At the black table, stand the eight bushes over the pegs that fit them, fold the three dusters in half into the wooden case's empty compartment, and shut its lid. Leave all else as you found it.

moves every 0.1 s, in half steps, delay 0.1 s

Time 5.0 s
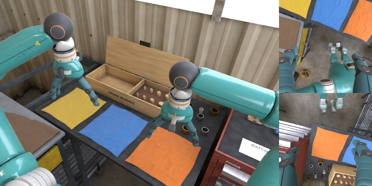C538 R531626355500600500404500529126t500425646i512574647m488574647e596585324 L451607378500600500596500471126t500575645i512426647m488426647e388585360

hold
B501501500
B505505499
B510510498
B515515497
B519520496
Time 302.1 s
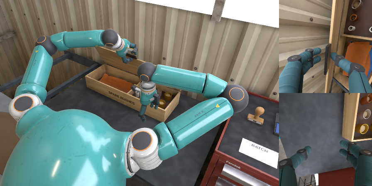C538 R516655413509598515554483582069t500456645i512542647m488543647e579603376 L494630493540568562463573443022t500521646i512481647m488481647e397603465

L479524467503500499500
L479526467504500498500t500499499
L480528468504500498500
L481530471504500498500
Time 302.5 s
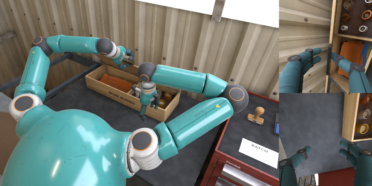C538 R516655413509598515554483582069t500456645i512542647m488543647e580603376 L489636486541566563464575445022t500521646i512481647m488481647e393605465

L482532472504500498500
L483532475t500498500
L485534476502500497500
L485536476504500498500
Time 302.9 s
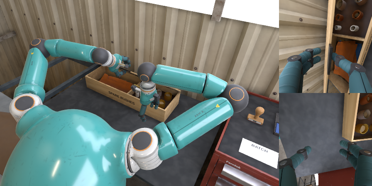C538 R517655413509598515554483582069t500456645i512542647m488543647e579603376 L485643480542563565466578447022t500520646i512481647m488481647e390608465

L486536477504500498500e492506502
L489534481e496510502
L489534483503500499500t500499499e497516505
L491534485504500498500e501520506
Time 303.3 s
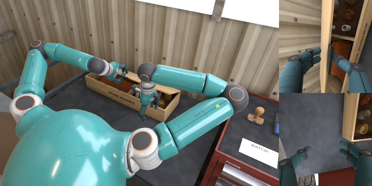C538 R517655413509598515554483582069t500456645i512542647m488543647e579603376 L482651476543561566467579449022t500520646i512481647m488481647e389611466

L493532486e501518506
L492532487501500498500e497516505
L493530488503500499500
L494528491503500499500
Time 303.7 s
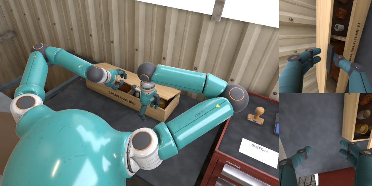C538 R516655413509598515554483582069t500456645i512542647m488543647e579603376 L481657474544559568468581451022t500520645i512481647m488481647e389614467

L495526492t500498500
L497524493501500498500
L497522493
L498518496503500499500
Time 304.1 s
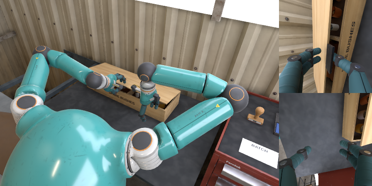C538 R516655413509598515554483582069t500456645i512542647m488543647e579603376 L480662472545558568469582451021t500520646i512481647m488481647e390618468

L497516498
L498508499501500498500
L500502500
hold
